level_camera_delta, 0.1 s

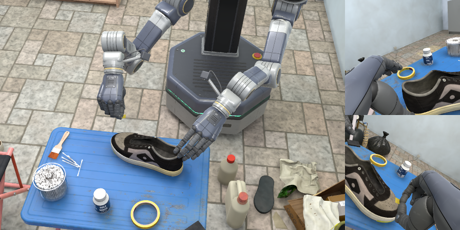R -132 956 786, 13 95 -28, -15 -26 -95, 0, tips 17 38 106, 19 50 107, 6 44 67, -10 41 61, -21 40 55. L 67 948 689, -55 82 -14, 35 38 86, 96, tips 15 12 123, 21 -104 125, 4 -106 126, -12 -107 122, -28 -104 102. Camera 1518, 2 77 64, 100 -3 0

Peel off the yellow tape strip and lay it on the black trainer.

R499510480505502498501t500502499i500497499m500500500r500500499l500500499 L500501501t500500500i500499500m500500500r500500500l501500500
